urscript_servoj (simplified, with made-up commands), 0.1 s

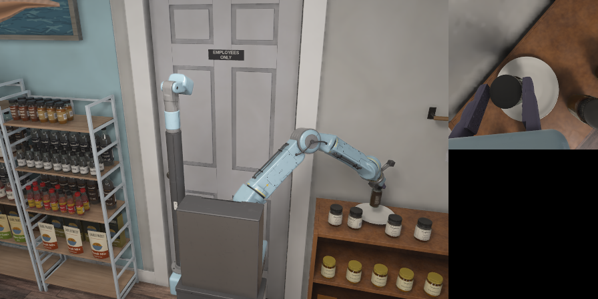R joints 43 47 -21 79 64 29 101, 508 -587 176, 55 -46 -70, -65 -76 0, 46. Torso joints 535. Base. Camera -1083 -261 968, 89 24 -38, 25 -97 -1
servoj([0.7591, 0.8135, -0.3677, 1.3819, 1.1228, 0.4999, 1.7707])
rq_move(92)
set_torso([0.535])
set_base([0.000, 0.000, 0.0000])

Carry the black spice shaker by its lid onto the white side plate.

servoj([0.8101, 0.8436, -0.2806, 1.3889, 1.1934, 0.4347, 1.7014])
rq_move(125)
set_torso([0.536])
